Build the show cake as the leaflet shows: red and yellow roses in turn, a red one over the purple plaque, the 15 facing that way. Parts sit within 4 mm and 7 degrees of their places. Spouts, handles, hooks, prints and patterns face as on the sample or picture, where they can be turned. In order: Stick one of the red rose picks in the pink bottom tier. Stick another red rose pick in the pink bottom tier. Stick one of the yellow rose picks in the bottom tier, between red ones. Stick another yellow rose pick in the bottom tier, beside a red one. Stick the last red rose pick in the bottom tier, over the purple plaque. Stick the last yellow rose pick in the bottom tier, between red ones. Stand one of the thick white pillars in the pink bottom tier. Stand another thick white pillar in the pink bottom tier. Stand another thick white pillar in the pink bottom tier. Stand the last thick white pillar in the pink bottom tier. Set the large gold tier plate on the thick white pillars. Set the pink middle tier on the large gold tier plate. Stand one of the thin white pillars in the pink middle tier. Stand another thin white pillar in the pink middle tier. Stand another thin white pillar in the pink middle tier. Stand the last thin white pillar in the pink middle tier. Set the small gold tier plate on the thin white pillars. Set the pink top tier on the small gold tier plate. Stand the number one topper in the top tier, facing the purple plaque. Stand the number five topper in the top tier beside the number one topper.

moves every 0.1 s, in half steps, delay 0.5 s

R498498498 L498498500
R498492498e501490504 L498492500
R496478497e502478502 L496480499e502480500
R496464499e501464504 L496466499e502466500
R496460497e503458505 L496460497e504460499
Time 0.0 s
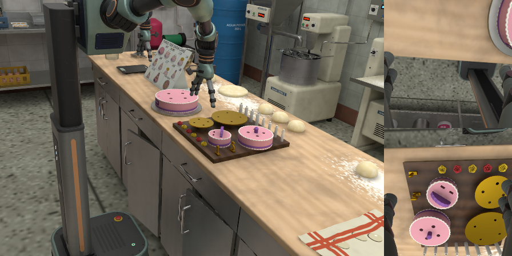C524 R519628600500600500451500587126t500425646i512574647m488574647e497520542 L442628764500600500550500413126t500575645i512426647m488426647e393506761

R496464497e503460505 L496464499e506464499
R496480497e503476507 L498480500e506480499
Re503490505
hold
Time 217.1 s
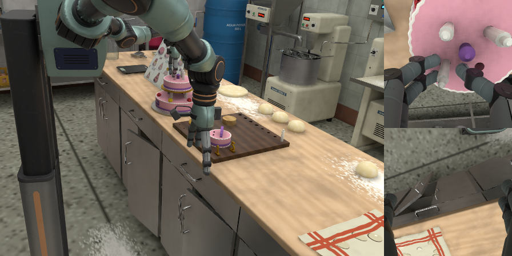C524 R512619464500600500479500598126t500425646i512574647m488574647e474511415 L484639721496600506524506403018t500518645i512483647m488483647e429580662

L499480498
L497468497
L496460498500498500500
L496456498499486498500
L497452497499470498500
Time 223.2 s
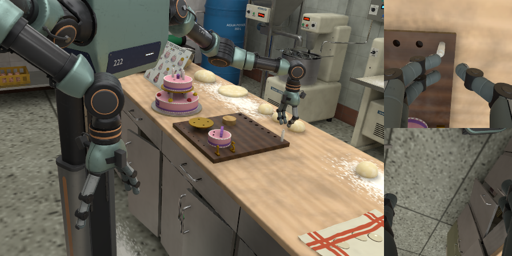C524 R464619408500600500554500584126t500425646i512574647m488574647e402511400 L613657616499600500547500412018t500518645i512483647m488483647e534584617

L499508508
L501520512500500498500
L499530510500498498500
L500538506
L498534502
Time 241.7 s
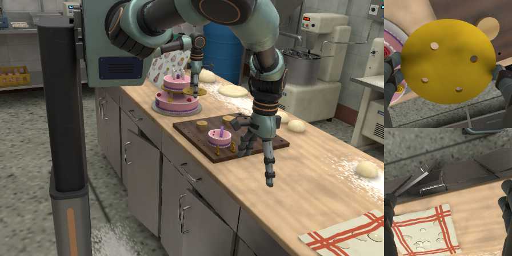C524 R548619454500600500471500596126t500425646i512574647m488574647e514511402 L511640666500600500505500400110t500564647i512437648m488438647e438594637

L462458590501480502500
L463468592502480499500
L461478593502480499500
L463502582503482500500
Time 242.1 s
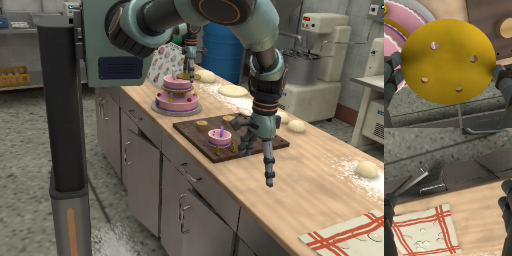C524 R548619454500600500471500596126t500425646i512574647m488574647e514511402 L504628684500600500520499402110t500564647i512437648m488438647e434581647

L471524566501484502500
L482534540501490502500
L493534515503494500500
L497520502
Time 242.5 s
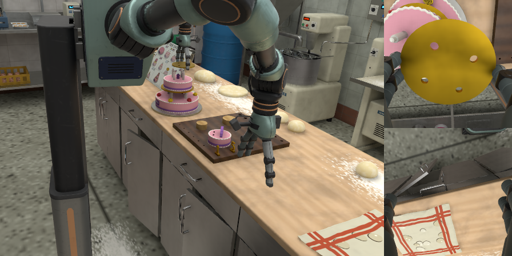C524 R548619454500600500471500596126t500425646i512574647m488574647e514511402 L496620705501600499535499406110t500564647i512437648m488438647e438573650

hold
hold
hold
hold
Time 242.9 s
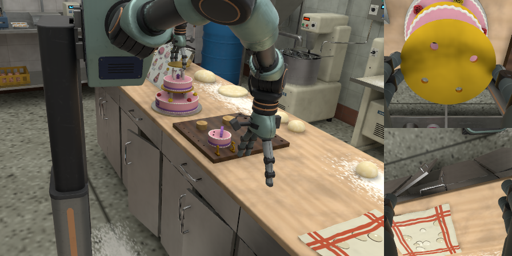C524 R548619454500600500471500596126t500425646i512574647m488574647e514511402 L491625717500600499545499411110t500564647i512437648m488438647e447570651

L499498498
L499504498
L498512497
L496518495
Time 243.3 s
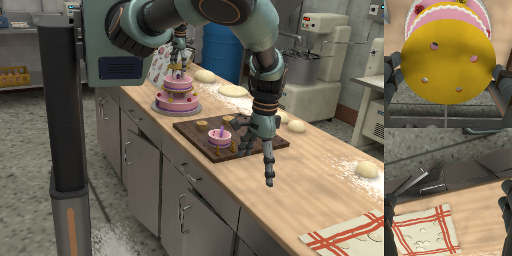C524 R548619454500600500471500596126t500425646i512574647m488574647e514511402 L491627718500600500546500411110t500564647i512437648m488438647e448571650

L498516497
L498512497
L498508497
L498506497
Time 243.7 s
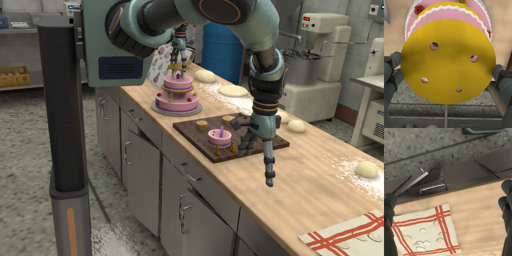C524 R548619454500600500471500596126t500425646i512574647m488574647e514511402 L491628718500600500546500411110t500564647i512437648m488438647e448571650

hold
hold
L498500497t500481502i500516502m500517502
Lt500494501i500505501m500506501
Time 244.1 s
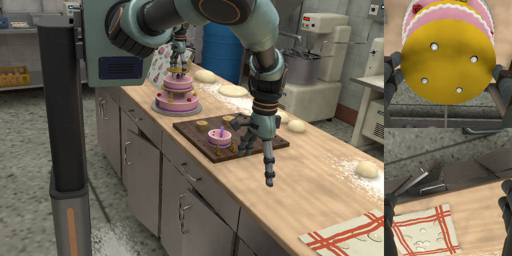C524 R548619454500600500471500596126t500425646i512574647m488574647e514511402 L491632718500600500546500411110t500564647i512437648m488438647e449572650

Lt500501500i500499500m500499500
Lt500502500i500498500m500498500
Lt500503500i500497500m500497500
Lt500503500i500496500m500496500
Lt500507500i500493500m500492500
Li500494500
Lt500504499i500496499
Lm500499500
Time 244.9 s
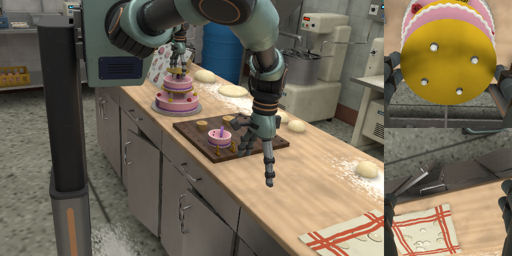C524 R548619454500600500471500596126t500425646i512574647m488574647e514511402 L491633718500600500546500411115t500567646i512435648m488435647e449573649

Li500499500
hold
Li500499500
Lm500499500
L499494498
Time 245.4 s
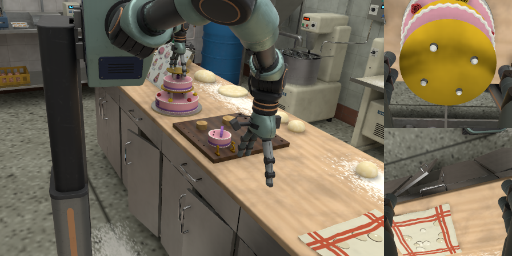C524 R548619454500600500471500596126t500425646i512574647m488574647e514511402 L491633718500600500546500411126t500575646i512428647m488427647e449573649

L499480498
L498466497
L496472498
hold
hold
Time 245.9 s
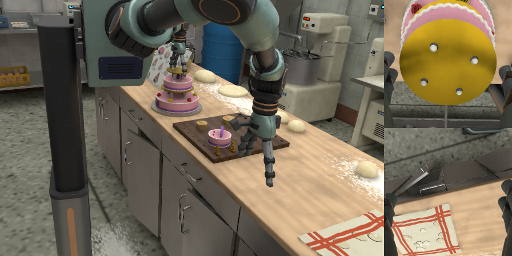C524 R548619454500600500471500596126t500425646i512574647m488574647e514511402 L491633718500600500546500411126t500575645i512426647m488426647e449573649

hold
hold
hold
L499498496
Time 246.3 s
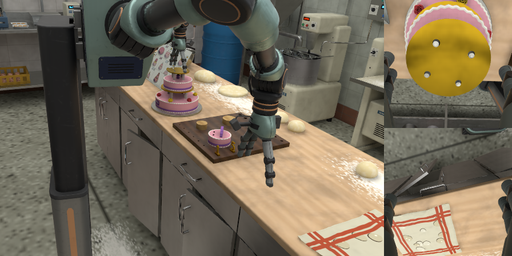C524 R548619454500600500471500596126t500425646i512574647m488574647e514511402 L490628718500600500545500411126t500575645i512426647m488425647e448572650

L498498494
hold
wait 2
L510488493t500491500i500508500m500509500
L525478487500502500500t500492502i500502501m500503501
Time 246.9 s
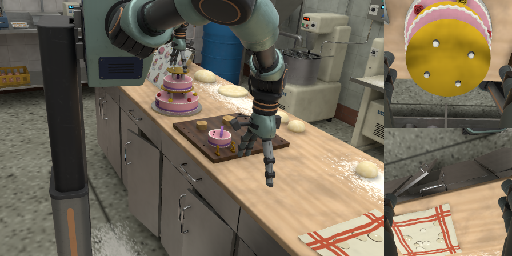C524 R548619454500600500471500596126t500425646i512574647m488574647e514511402 L491628718500600500546500411126t500575645i512426647m488426647e448572650

L548480475500504500500t500490503i500507502m500508502
L566486462500506500500t500498499i500503499m500503499
L578494448500506500500i500507499m500505499
L579500439500506500500t500501498i500501498m500500498
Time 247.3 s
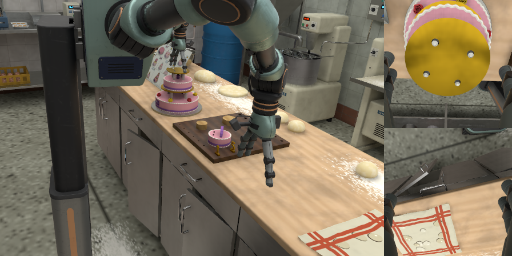C524 R548619454500600500471500596126t500425646i512574647m488574647e514511402 L491628717500600500546500411126t500574645i512426647m488426647e447572650

L578504433500508500500t500499499i500502499m500502499
L576506427500508500500t500496502i500503501m500503501
L568508423500506500500t500485503i500512502m500512502
L566512417499506498500t500498500i500502500m500502500
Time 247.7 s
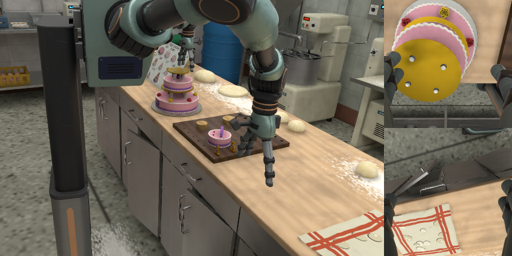C524 R548619454500600500471500596126t500425646i512574647m488574647e514511402 L503625711500600500543500409113t500565647i512434648m488435648e453573648

L559514415499508498500t500493500i500506500m500506500
L555514415500508500500t500507498i500495499m500495499
L550518409500506500500m500496499
L545518405500506500500i500495499
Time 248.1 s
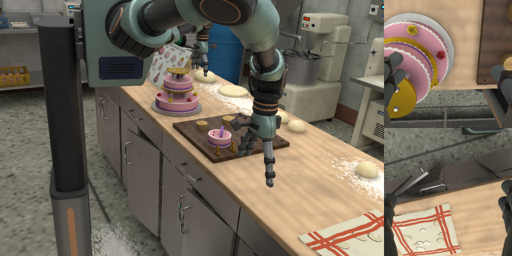C524 R548619454500600500471500596126t500425646i512574647m488574647e514511402 L520627697500600500538500407109t500563646i512438647m488437647e462579643

L539518404500508500500
L533520404499508498500
L528522403499508498500
L521526400498506501500
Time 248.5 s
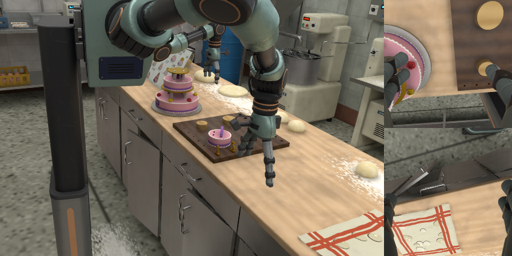C524 R548619454500600500471500596126t500425646i512574647m488574647e514511402 L534630678500600500532500405101t500559647i512441647m488441648e468586635

L516526399500506500500
L510528399500508500500
L501528400500508500500
L496532399498506501500
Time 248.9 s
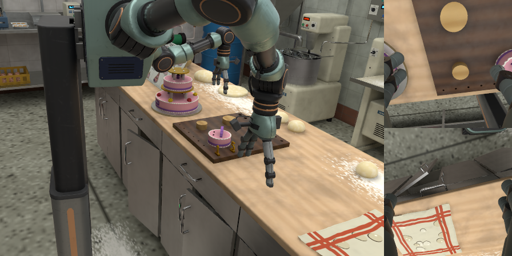C524 R548619454500600500471500596126t500425646i512574647m488574647e514511402 L542635657501600501527500404108t500563646i512438647m488438647e473595624

L489534404497506500500
L483536409499508498500
L476538421500506500500
L476540433500506500500
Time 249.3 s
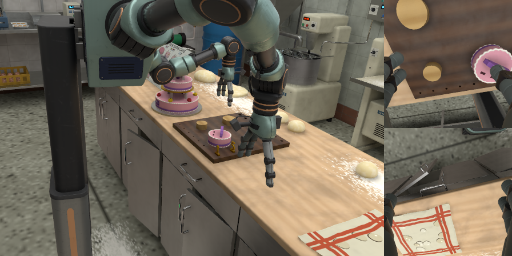C524 R548619454500600500471500596126t500425646i512574647m488574647e514511402 L546641635500600501522501402108t500563646i512438647m488438647e474604610

L481534457
L486528478
L492516493
L496506498498502501500
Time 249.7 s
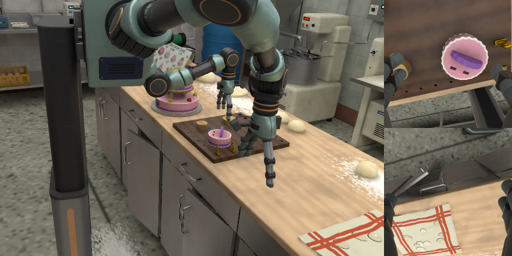C524 R548619454500600500471500596126t500425646i512574647m488574647e514511402 L544649614500600500517500401109t500563646i512438647m488438647e471612594

L498500501
hold
hold
hold
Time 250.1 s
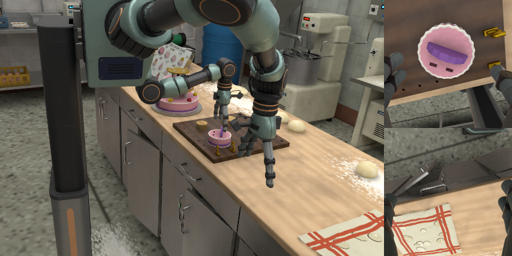C524 R548619454500600500471500596126t500425646i512574647m488574647e514511402 L540656605500600500515500401109t500563646i512438647m488438647e466616583

L497498502
L496498505
hold
hold
hold
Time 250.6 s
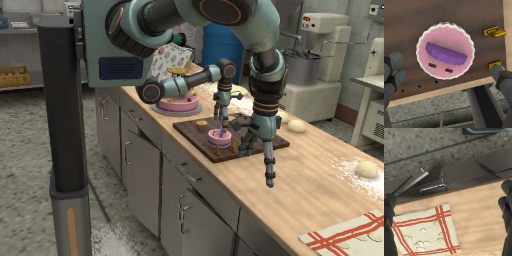C524 R548619454500600500471500596126t500425646i512574647m488574647e514511402 L540657605500600500514500401109t500563646i512438647m488438647e466616583

L497516502
L497536502
L497554502
L497560502502498499500
L498550501
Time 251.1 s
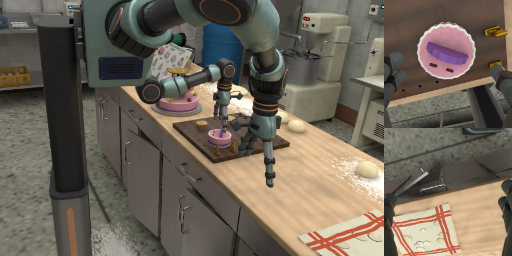C524 R548619454500600500471500596126t500425646i512574647m488574647e514511402 L540657605500600500514500401109t500563646i512438647m488438647e466616584

L498534501
L498516501
hold
hold
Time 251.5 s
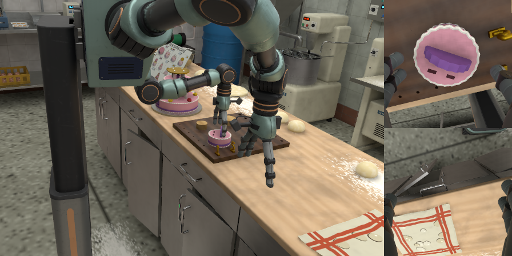C524 R548619454500600500471500596126t500425646i512574647m488574647e514511402 L540664606500600500514500401109t500563646i512438647m488438647e465616584

Lt500494500i500504500m500504500
L497498500499502498500t500487500i500512500m500512500
Li500512500
L497500502500500500500i500505500m500510500
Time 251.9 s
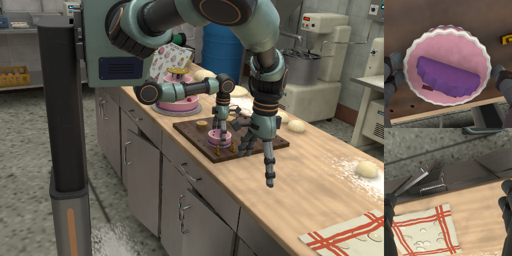C524 R548619454500600500471500596126t500425646i512574647m488574647e514511402 L540672606500600501515500401109t500563646i512438647m488438647e464617583

Lt500500501m500502501
L498498501t500489501i500510501m500509501
Lt500478501i500517501m500516501
L498496501t500475499i500519500m500518500
L497484502t500473498i500521499m500521499
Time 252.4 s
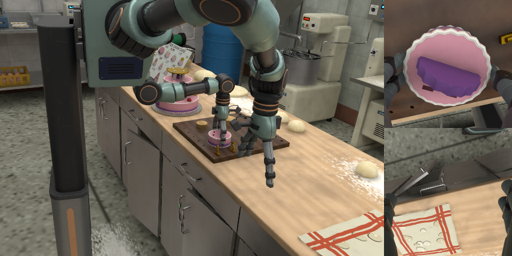C524 R548619454500600500471500596126t500425646i512574647m488574647e514511402 L540672606501600500514500401094t500556646i512445646m488445647e463617583

L495468506i500522499m500522499
L489454518500498500500
L482440533500494500500m500521499
L473434552500492500500
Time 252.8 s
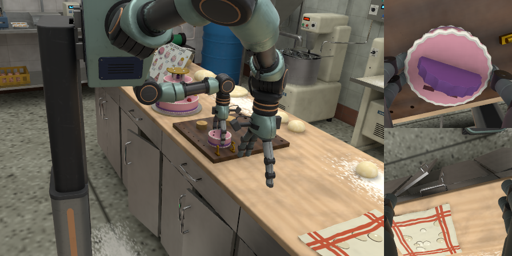C524 R548619454500600500471500596126t500425646i512574647m488574647e514511402 L540672606500600500514500401092t500555646i512447647m488447647e464617583

L466432569500492500500
L464436579498494501500
L463442582498494501500
L460446584500492500500
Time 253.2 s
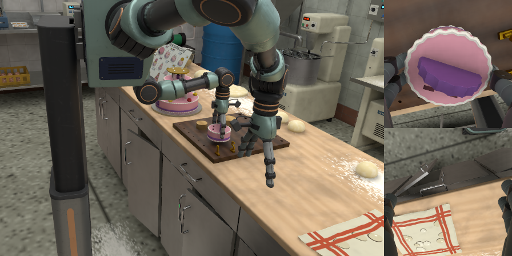C524 R548619454500600500471500596126t500425646i512574647m488574647e514511402 L539665608500600500515500401091t500555646i512447647m488447647e463617585

L460448584500492500500
L458450585500492500500
L461454586500492500500
L459458587500492500500
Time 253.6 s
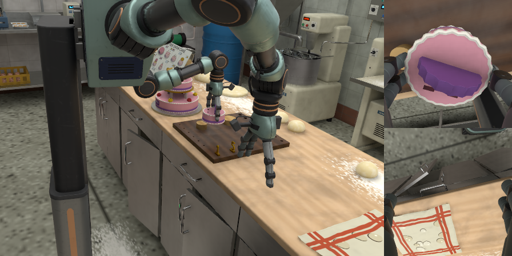C524 R548619454500600500471500596126t500425646i512574647m488574647e514511402 L532651623500600500521500402091t500555646i512447647m488447647e459615599

L458458588500492500500
L456460589500492500500
L456460589500492500500
L456462589500492500500
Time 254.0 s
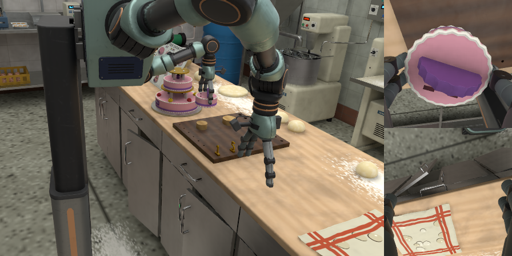C524 R548619454500600500471500596126t500425646i512574647m488574647e514511402 L524640642500600500527500404091t500555646i512447647m488447647e452607620

L458466588500494500500
L457466591502494499500
L459468590502492499500
L456470589500492500500
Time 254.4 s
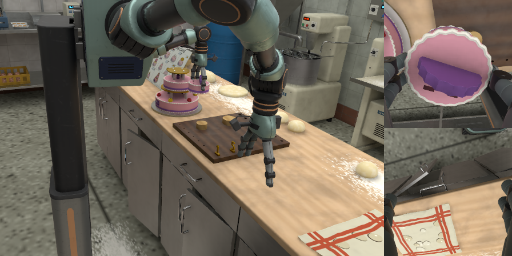C524 R548619454500600500471500596126t500425646i512574647m488574647e514511402 L515631662500600500533500405091t500555646i512447647m488447647e443594637

L456472592501492502500
L457476591503492500500
L457480591503492500500
L460488584501494502500
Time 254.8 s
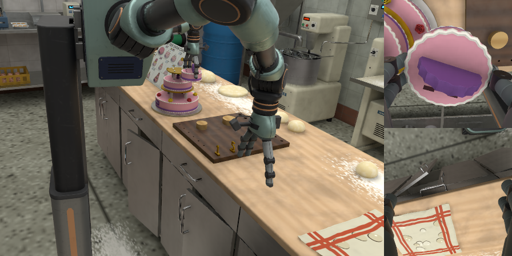C524 R548619454500600500471500596126t500425646i512574647m488574647e514511402 L506624682501600500538500407091t500555646i512447647m488447647e436581646

L464498573500494500500
L477510547
L484514529503498500500
L493510510
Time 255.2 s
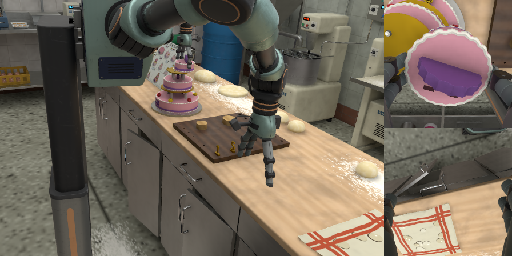C524 R548619454500600500471500596126t500425646i512574647m488574647e514511402 L497619703501600500543500410091t500555646i512447647m488447647e437573650

hold
hold
L498496497
hold
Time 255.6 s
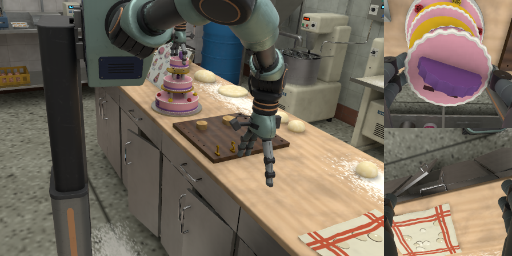C524 R548619454500600500471500596126t500425646i512574647m488574647e514511402 L491620717501600499547499412091t500555646i512447647m488447647e445569651

hold
hold
L499496496
hold
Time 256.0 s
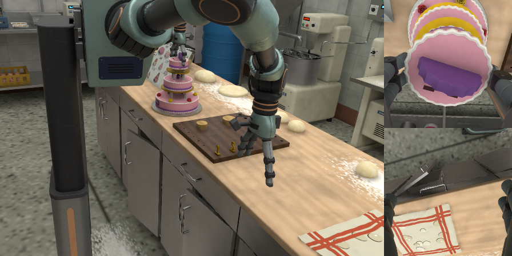C524 R548619454500600500471500596126t500425646i512574647m488574647e514511402 L490621718500600500547500412091t500555646i512447647m488447647e446569651

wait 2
L498508497
L498518497
L498518497
L496512498
L496506498
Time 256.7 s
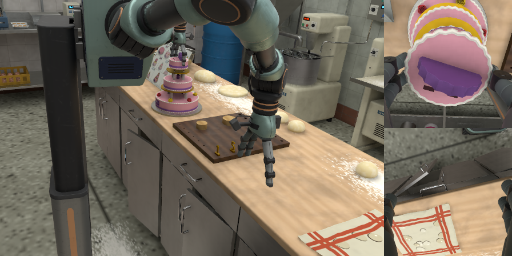C524 R548619454500600500471500596126t500425646i512574647m488574647e514511402 L490621717500600500547500412091t500555646i512447647m488447647e446569651

L498500497
hold
hold
hold
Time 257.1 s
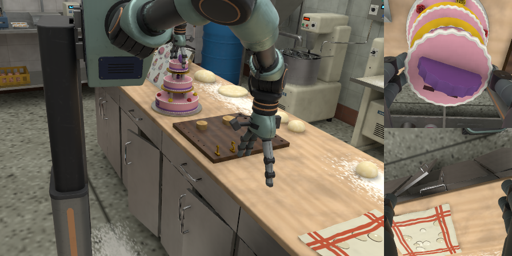C524 R548619454500600500471500596126t500425646i512574647m488574647e514511402 L490624717501600500547500412091t500555646i512447647m488447647e446571651

hold
Lt500486500i500511500m500510500
Lt500501500i500500501m500500501
Lt500501500i500499500m500499500
Lt500502500i500497500m500498500
Lt500503500i500497500m500497500
Lt500507500i500492500m500492500
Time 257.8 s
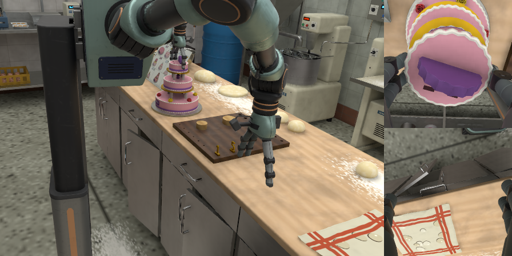C524 R548619454500600500471500596126t500425646i512574647m488574647e514511402 L490625717501600500547500412093t500556645i512447647m488446647e446571651

hold
Lt500504500m500496500
Lt500501500i500499500
hold
Lt500499500
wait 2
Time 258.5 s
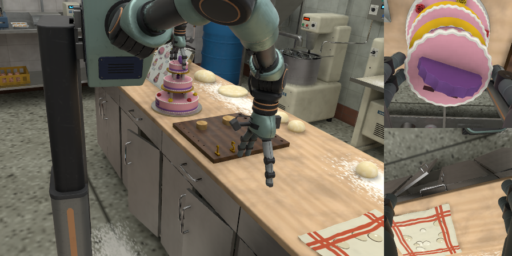C524 R548619454500600500471500596126t500425646i512574647m488574647e514511402 L490625717500600500547500412107t500563646i512439647m488439647e446571651

hold
L499488498
L498472497
L496460498
L496458498
L498458497
L498458497498500501500
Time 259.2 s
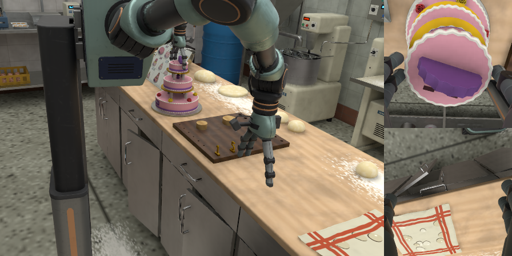C524 R548619454500600500471500596126t500425646i512574647m488574647e514511402 L490625717500600500547500412109t500563645i512438647m488438647e446571651

L498468497
hold
L498496497
hold
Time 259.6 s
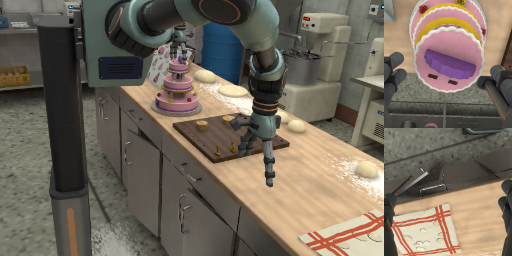C524 R548619454500600500471500596126t500425646i512574647m488574647e514511402 L490617717501600500547500412109t500563645i512438647m488438647e446569651

hold
L510486493502504499500t500492500i500508500m500507500
L525480487503510500500t500488500i500512500m500511500
L546490469504520502500i500511500m500511500
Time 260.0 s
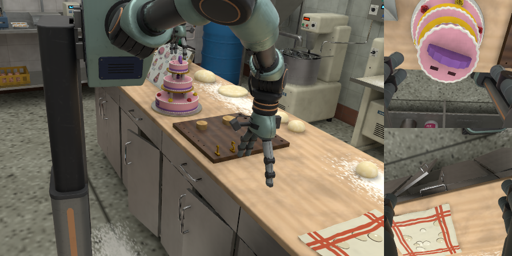C524 R548619454500600500471500596126t500425646i512574647m488574647e514511402 L490612717500600499547500412109t500563645i512438647m488438647e447567652

L563506451504526502500t500493500i500511500m500511500
L567520436507530502500t500496500i500512500m500511500
L566532424506534501500t500495500i500512500m500511500
L559540417506536501500t500494500i500512500m500511500
L549542417506534501500t500492500i500512500m500512500
